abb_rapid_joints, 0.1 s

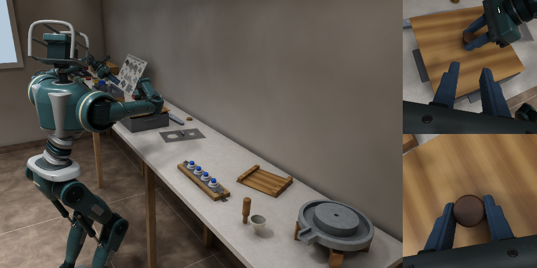R joints 83 6 -77 68 -106 63 8, 595 107 130, 35 47 -81, 81 -59 1, 35. L joints 80 69 -57 109 -75 63 -12, 501 226 265, 48 -61 -63, -78 -62 1, 27. Torso joints 375. Base. Camera -745 -1392 777, 73 56 -39, 62 -78 4
T_ROB_R: MoveAbsJ [82.9,5.8,-76.8,68.1,-106.2,62.9,7.7], vmax, fine, tool0;
T_ROB_R: g_MoveTo 35.1;
T_ROB_L: MoveAbsJ [79.6,69.3,-57.3,109.0,-75.1,63.0,-12.4], vmax, fine, tool0;
T_ROB_L: g_MoveTo 27.0;
Set_torso [374.7];
Set_base [0.0,0.0,0.0];

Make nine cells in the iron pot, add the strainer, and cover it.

T_ROB_R: MoveAbsJ [82.1,5.7,-77.4,68.8,-107.1,62.1,8.6], vmax, fine, tool0;
T_ROB_R: g_MoveTo 18.4;
T_ROB_L: MoveAbsJ [79.6,69.3,-57.2,109.1,-75.1,63.0,-12.4], vmax, fine, tool0;
